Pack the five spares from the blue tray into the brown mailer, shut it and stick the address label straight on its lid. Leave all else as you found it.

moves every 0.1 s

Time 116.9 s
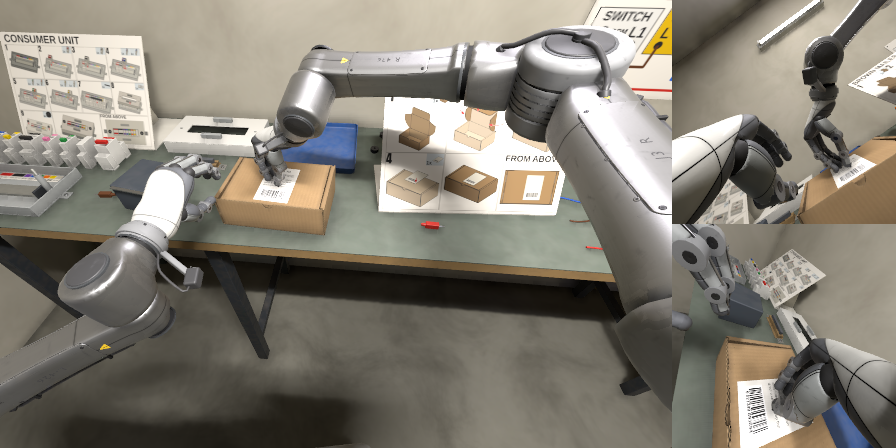C546 R465605382497600505434494575012t516536634i524565636m507565635r489565631e566538339 L442591355513558581491582443030t515472634i525426636m506426636r488426632e364608252

R499492486
R499495480
R499499479t500501500 L501499498
R499504484
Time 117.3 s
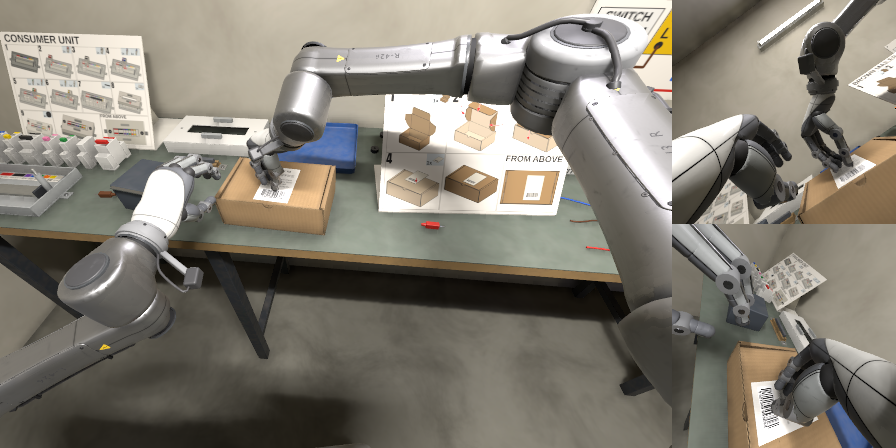C546 R464603375496600506434493575013t516536635i524565636m507565635r489565631e567535338 L442591355513558581491582443030t515472634i525426636m506426636r488426632e364608252

R499506490
R500507495
R501506498
hold
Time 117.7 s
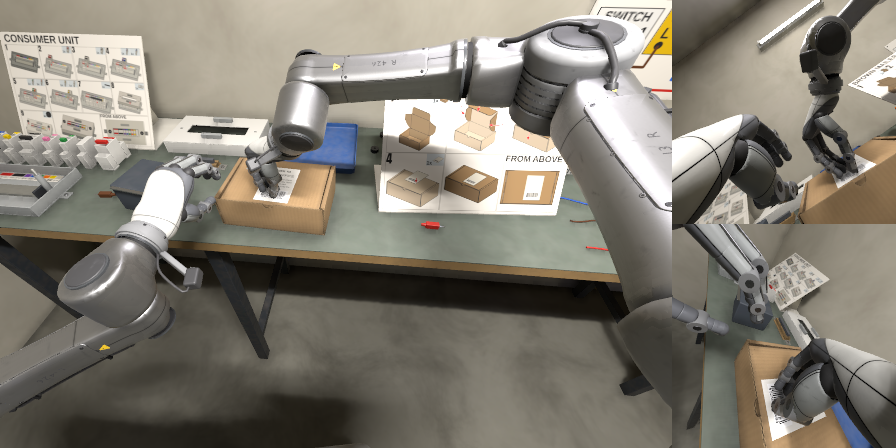C546 R463605373496600505434493575012t516537635i524565636m507565635r489565631e566536338 L442591355513558581491582443030t515472634i525426636m506426636r488426632e364608252

R501504499t500499500
hold
hold
R501492499t499495500i500503500m500503500r500503500
R504480498t499491500i500506500m500507500r500506500
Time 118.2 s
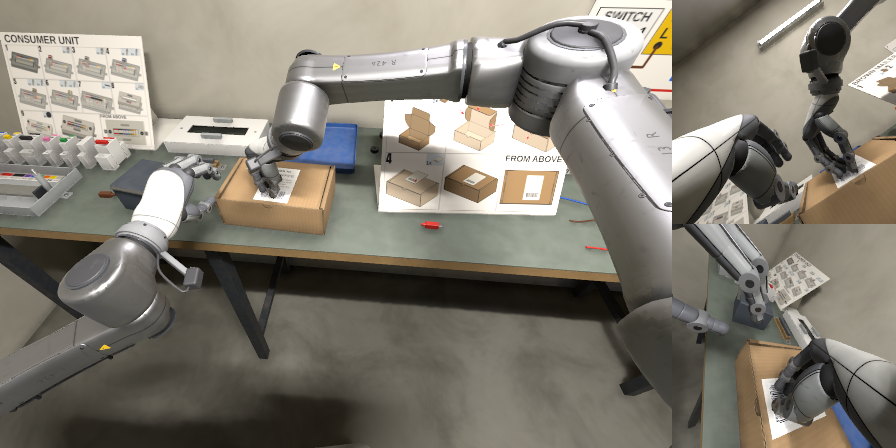C546 R463605372497600505434494575013t516536634i524565636m507565635r489566631e566535338 L442591355513558581491582443030t515472634i525426636m506426636r488426632e364608252

R515472494t498489500i500509500m500510500r500509500
R528471488t498490500i500511500m500511500r500511500
R538474484t499493500
R543477483
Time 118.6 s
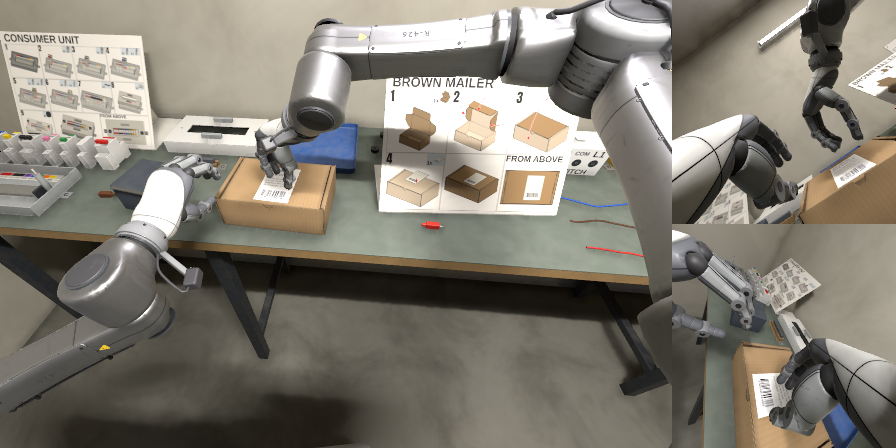C546 R473593369496600506434493575037t514524634i524577635m507577635r489578631e577528335 L442591355513557581491582443030t515472634i525426636m506426636r488426632e364608252

R545480482
R544481482
R538483484
R529487488
